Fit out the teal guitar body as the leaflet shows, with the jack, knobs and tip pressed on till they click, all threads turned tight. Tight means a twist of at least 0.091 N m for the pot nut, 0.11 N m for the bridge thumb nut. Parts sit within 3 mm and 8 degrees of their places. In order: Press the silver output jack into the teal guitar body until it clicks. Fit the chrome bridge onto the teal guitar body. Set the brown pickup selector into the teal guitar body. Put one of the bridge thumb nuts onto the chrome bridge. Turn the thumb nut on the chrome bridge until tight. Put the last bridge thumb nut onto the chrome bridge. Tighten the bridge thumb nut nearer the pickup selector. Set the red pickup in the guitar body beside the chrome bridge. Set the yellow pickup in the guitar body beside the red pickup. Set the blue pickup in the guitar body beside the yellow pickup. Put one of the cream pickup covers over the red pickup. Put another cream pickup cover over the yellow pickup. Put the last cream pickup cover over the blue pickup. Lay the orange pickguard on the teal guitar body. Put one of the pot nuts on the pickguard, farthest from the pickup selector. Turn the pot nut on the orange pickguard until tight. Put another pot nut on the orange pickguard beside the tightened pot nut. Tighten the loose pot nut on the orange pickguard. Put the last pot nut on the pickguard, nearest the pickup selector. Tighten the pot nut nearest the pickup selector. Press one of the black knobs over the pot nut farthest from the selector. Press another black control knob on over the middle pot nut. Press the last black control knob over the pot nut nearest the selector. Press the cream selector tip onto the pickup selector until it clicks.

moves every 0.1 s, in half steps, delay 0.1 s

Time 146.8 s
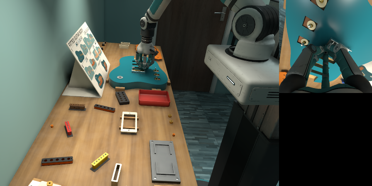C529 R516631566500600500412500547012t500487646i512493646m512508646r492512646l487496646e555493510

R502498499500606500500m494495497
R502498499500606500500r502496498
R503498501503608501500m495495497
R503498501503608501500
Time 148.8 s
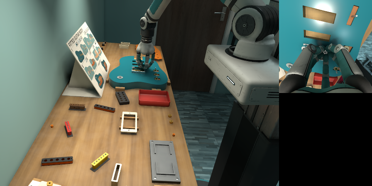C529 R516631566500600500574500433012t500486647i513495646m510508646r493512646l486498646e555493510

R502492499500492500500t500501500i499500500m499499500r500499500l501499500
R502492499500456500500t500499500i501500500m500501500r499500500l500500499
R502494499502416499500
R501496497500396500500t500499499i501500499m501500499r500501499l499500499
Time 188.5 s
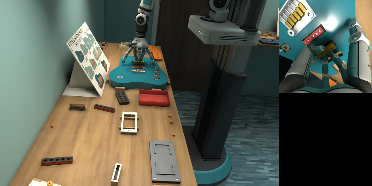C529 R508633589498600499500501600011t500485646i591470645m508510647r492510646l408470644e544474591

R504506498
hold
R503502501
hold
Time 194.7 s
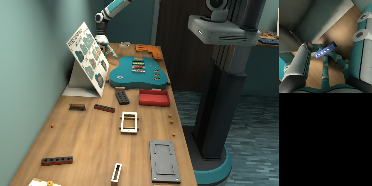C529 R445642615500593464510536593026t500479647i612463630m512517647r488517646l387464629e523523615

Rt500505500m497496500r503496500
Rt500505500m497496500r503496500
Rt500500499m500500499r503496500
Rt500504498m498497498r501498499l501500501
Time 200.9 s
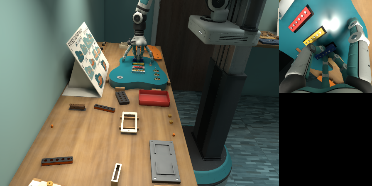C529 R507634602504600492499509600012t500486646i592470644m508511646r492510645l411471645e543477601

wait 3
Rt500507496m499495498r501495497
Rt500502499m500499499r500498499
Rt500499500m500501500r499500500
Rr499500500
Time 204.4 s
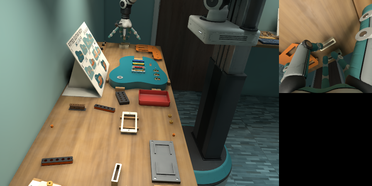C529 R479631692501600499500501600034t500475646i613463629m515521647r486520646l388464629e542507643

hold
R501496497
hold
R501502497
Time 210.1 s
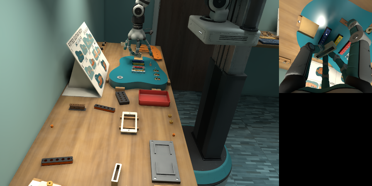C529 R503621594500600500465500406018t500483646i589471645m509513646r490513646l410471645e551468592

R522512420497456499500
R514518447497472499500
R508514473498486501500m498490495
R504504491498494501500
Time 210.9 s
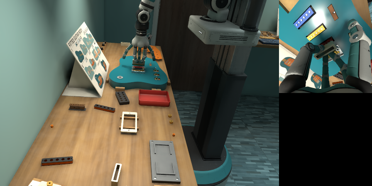C529 R508625574500600500502500400018t500483646i589471645m510513647r490513646l410471645e550469581

hold
R500500504
R501500506
Rt500512494r501492497
hold
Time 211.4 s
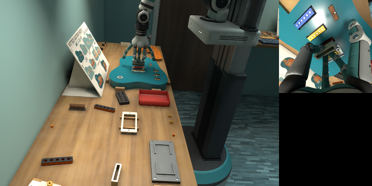C529 R508625575500600500502500400018t500482646i589471645m510513646r490513646l410471645e550469582

hold
R502500499502500499500
R501502497509502495500
R499506494515502494500
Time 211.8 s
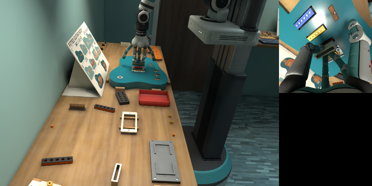C529 R508625575501600503501502400018t500482647i589471645m510513646r490513646l410471645e550470580

R496508493519502494500
R498508492519502494500
R499508494519502492500
R499508498511502496500
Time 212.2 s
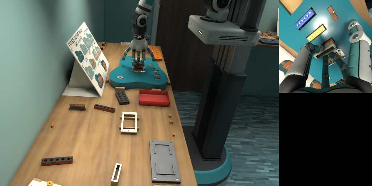C529 R507627573506598516500516401018t500482647i589471645m510513646r490513646l410471645e547474575

R501510502
R502506504
R502504504500500500500
R505502504
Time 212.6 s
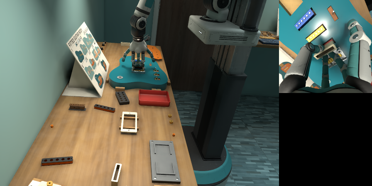C529 R507629573507598518500518402018t500482647i589471645m510513646r490513646l410471645e546475574

R508500507
R510500510496500502500
R508500511487500505500t500513493m499490496r501492497
R506502511479500507500
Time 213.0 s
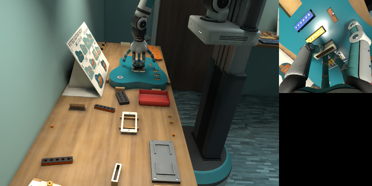C529 R508630574505599514500514401018t500482647i589471645m510513647r490513646l410471645e546475576

R505502509475498509500
R504504507480498509500
R500506504489500504500
R498508501
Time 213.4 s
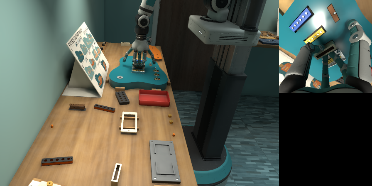C529 R509631575500600501500501400018t500482647i589471645m510513647r490513646l410471645e546473581

R500508500
R503510501
R503510501
R501508502
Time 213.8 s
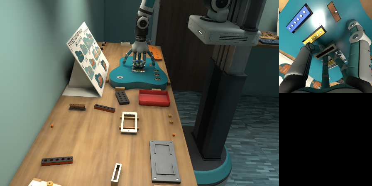C529 R508633575501600501500501400018t500482647i589471645m510513647r490513646l410471645e545475581

R501504502
hold
hold
Rt500509495m499493497r500494497
Rt500503499m500498499r500498499
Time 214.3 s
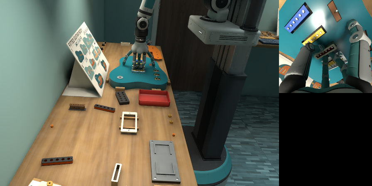C529 R508634575501600500500500400018t500482647i589471645m510513647r490513646l410471645e544476580

Rt500499500m500501500r500501500
Rm501501500r499501500
Rt500500499m501501500r499501500
Rt500500499m502501500
Rt500497499m503504500r497503500
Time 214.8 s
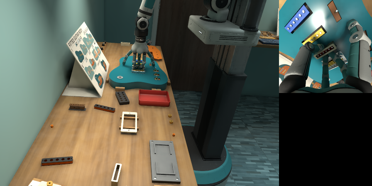C529 R508634575501600500500500400020t500480647i589471645m510513647r490514646l410471645e544476580

Rt500494499i509497495m507508500r494507500l491497496
Rt500494500i516495491m507510501r493509501l487496493
Rt500498500i516495490m508510501r493509502l487496492
R502496499i514496490m508510503r493509503l488496491
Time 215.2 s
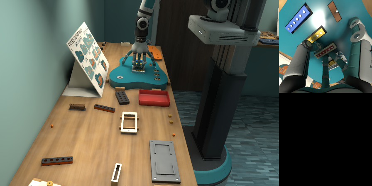C529 R508634575501600500500500400027t500475646i597468641m511516644r489516644l403469641e544476581

R502482499i509497493m507509503r493508503l489496491
R502466487501498502500i506498495l492497493
R502456458501490502500i503499497m503503501r497503501l495498496
R498458426500482500500m498497500r502497500
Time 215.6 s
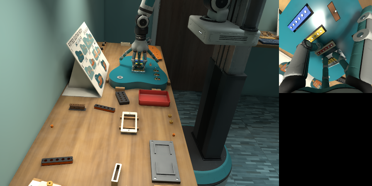C529 R508629573500600500502500400043t500475646i612464630m519525647r482525647l389464631e548471579

R495472400499472498500i502499498m496495499r504495499
R495486387499464498500
R495496382500458500500i503499497
R495498382498454501500i501500499
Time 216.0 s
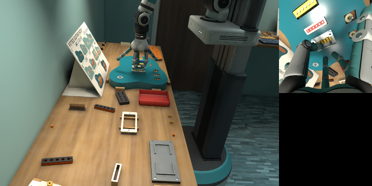C529 R507624554501600501520501402037t500475646i612464630m516521647r484521647l387463629e551471570

R496498381497450499500
R496498381497448499500
R496498381498446501500
R495498382498444501500
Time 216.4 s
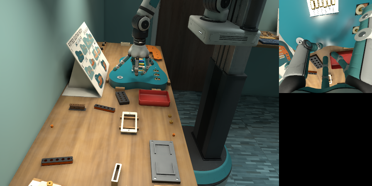C529 R506624528500600501553501415035t500475646i613463629m515521646r485520647l387463629e553475557

R495498382497446499500
R496498381497446499500
R496498381498448501500
R496498381498450501500
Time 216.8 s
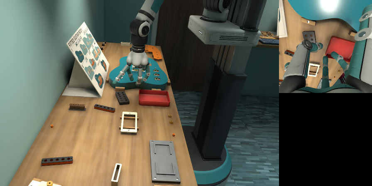C529 R505624499500600501585500448035t500475646i613463629m515521646r485520647l387463629e555485542

R496500384498454501500
R495506387498460501500
R496518397498466501500
R499528414498474501500
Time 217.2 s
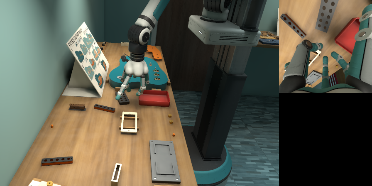C529 R504625477500600501597500475035t500475646i613463629m515521646r485520647l387463629e555494533

R501532447497482499500
R498530476497490499500
R500516496498496501500
hold
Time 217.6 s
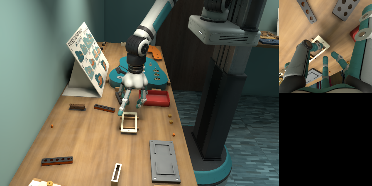C529 R503632464500600501599500490035t500475646i613463629m515521646r485520647l387463629e555506526

hold
hold
R501498502 B500501500
B501506500
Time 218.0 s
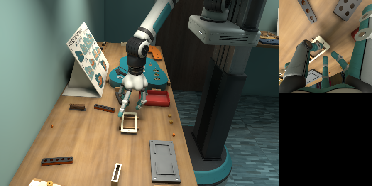C529 R503632464500600500599500490035t500475646i613463629m515521646r485520647l387463629e555506526

B503515500
B506526500
B508536500
B509545500
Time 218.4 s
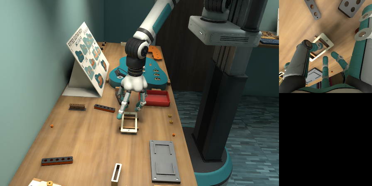C529 R502632456500600500599500490035t500475646i613463629m515521646r485520647l387463629e553507516

R503498501 B510553499
B512558499
B513562500
B513564500
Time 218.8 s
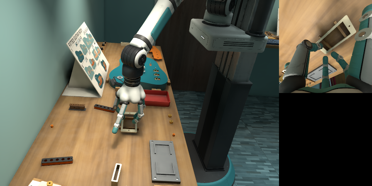C529 R500632432500600500599500490035t500475646i613463629m515521646r485520647l387463629e551507491

B513565500
B513564500
B512562500
B511557499
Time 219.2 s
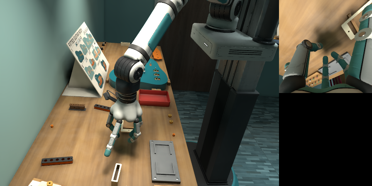C529 R497632408500600500599500490035t500475646i613463629m515521646r485520647l387463629e549506471

B510550499
B509542500
B507534500
B505524500
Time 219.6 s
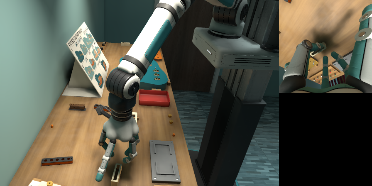C529 R495632386500600500599500489035t500475646i613463629m515521646r485520647l387463629e547506449

B503513500
hold
hold
hold
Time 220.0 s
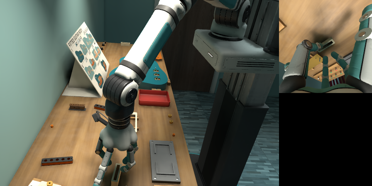C529 R494632379500600500599500489035t500475646i613463629m515521646r485520647l387463629e546506442

hold
hold
hold
hold
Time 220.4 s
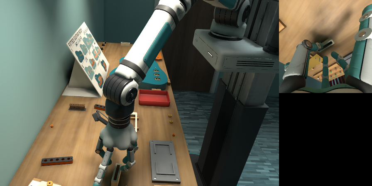C529 R494632379500600500599500490035t500475646i613463629m515521646r485520647l387463629e546507442

hold
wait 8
R504496503
hold
hold
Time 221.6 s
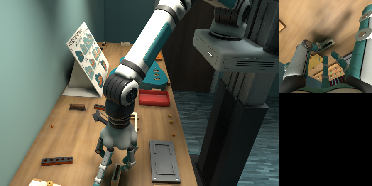C529 R494632379500600500599500489035t500475646i613463629m515521646r485520647l387463629e546506442

hold
R501512502
R503524501
R503534501
R502534499
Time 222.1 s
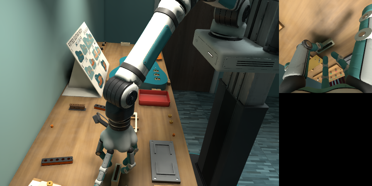C529 R495635379500600500599500489035t500475646i613463629m515521646r485520647l387463629e545508441

R503530501
R501518502
hold
R501500502
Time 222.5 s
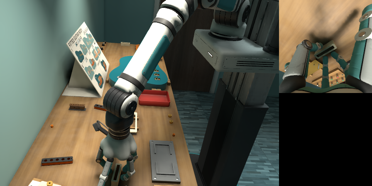C529 R494642379500600500599500489035t500475646i613463629m515521646r485520647l387463629e545513440

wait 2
Rt500501500m499499500r501499500
Rt500504500m497496500r503496500
hold
Rt500504500m497496500r503496500
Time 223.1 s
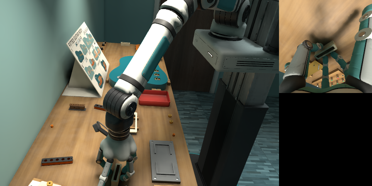C529 R494642379500600500599500489030t500477646i613463629m514519647r487518647l387463629e545514440

Rt500504500m497496500r503496500
Rt500504500m497496500r503496500
Rt500504500m497496500r503496500
Rt500499500m498498500r501499500
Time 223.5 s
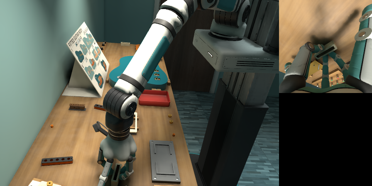C529 R494642379500600500599500489020t500481647i613463629m510514647r490514648l387463629e545514440

Rt500504498i499500501m498497498r502496498
Rt500508496i495501504m496494496r504494496l503501503
R502496504t500512494i494502505m495493495r506492494l507502506
R502490504i494502505r505492495l507503506
R501480502i494502505m496492495l507502505
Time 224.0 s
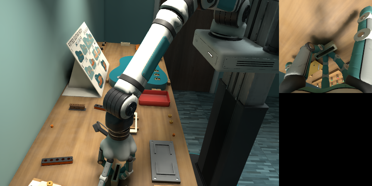C529 R494642379500600500599500489018t500482646i608465633m509513646r491513646l392465633e545513440

R501462502i494502505m496492496l506502505
R502444508500504500500i494502504l506502504
R499424528500518500500i494502504m497493496l506502504
R498416554500536500500i494502504m497492496r504492496
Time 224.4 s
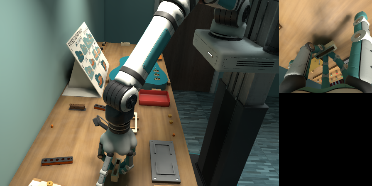C529 R494635379500600500599500488017t500482646i602467638m509513646r491513646l398467638e545508441

R493430583500552500500i493502504l505502503
R491456608500562500500t500511494r503491496l505502503
R490478619502570499500i496502502l505502503
R491490621502576499500i496502502l504501502
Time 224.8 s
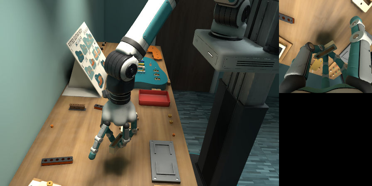C529 R492621398499600500586500449017t500482646i594469643m509513646r491513646l405469643e546488454

R491498621500578500500
R489498622500576500500i496501502
R490498624502574499500m497492496l502501501
R489498622502568499500
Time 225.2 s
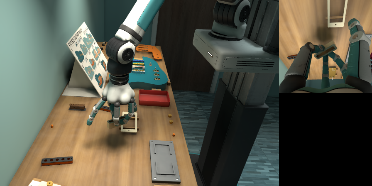C529 R490620421499600499551500414017t500482646i590471645m509513646r491513647l408470644e544481463

R491502612500558500500
R493504600500546500500
R496508575502530499500
R496510548503516501500
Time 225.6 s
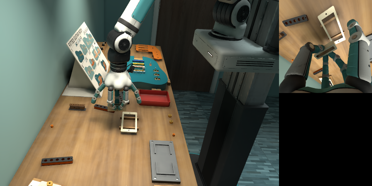C529 R488621444500600499510499400017t500482646i589471645m509513646r491513647l410471645e542477475

R499508523501508502500
R502502508500502500500
hold
hold
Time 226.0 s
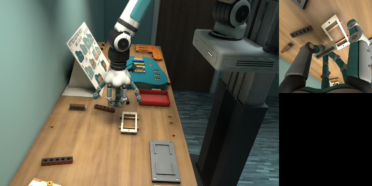C529 R487623451500600500502500400017t500482646i589471645m509513646r491513647l410471645e540477477

Rm498492496r502491495l501500500
B499496500
B498490500
B496482500
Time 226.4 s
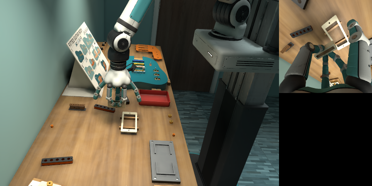C529 R487623451500600500502500400017t500482646i589471645m509513646r491513646l411471645e540477478

B494474500
B492467500
B490461500
B489455501
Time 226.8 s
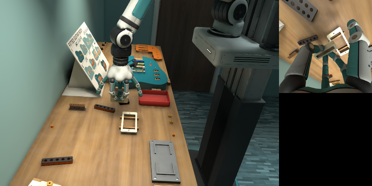C529 R489623464500600500502500400017t500482646i589471645m509513646r491513646l411471645e542476488

B488449501
B486444500
B485440500
Rm499491496r502491496 B485436500
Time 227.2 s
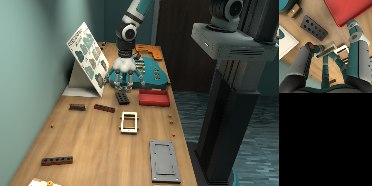C529 R492623486500600500502500400017t500482646i589471645m509513646r491513646l411471645e545477509

B484433500
R501498502 B483431500
B483430501
B483430501
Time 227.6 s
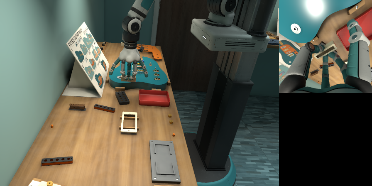C529 R497623519500600500502500400017t500482646i589471645m510513646r491513646l411471645e550477546

B483430500
B484431500
B484433501
B485436501
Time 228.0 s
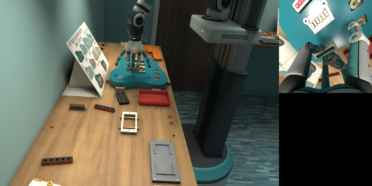C529 R501623549500600500503500400017t500482646i589471645m510513646r491513646l411471645e554477575

B485440500
Rt500512494r501490496 B487445500
B488450500
B489455500
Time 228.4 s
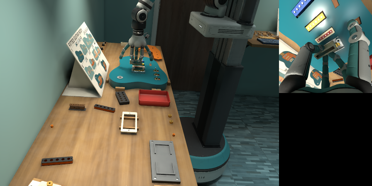C529 R504623573500600500503500400017t500482646i589471645m509513646r490512646l411471645e557477600

B490461500
B492468500
B494475500
B496482500
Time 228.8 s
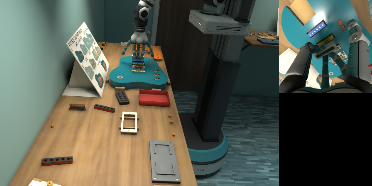C529 R507623588500600500503500400017t500482646i589471645m509513646r490512647l411471645e559477614

B498490500
hold
hold
hold
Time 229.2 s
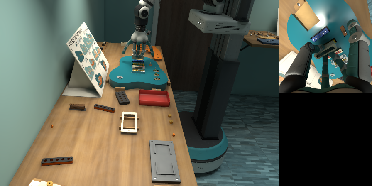C529 R507623590500600500503500400017t500482646i589471645m509513646r490512647l411471645e560477617

Rt500512493m500492497r501491496
hold
hold
hold
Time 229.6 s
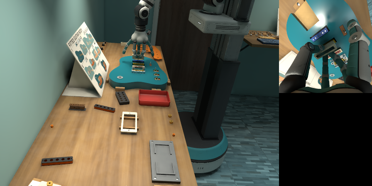C529 R507623590500600500503500400018t500482646i589471645m510513646r490512647l411471645e560477617

hold
R502500499502500499500
R501504497505500497500
R502506495508500498500
R501506493508500498500
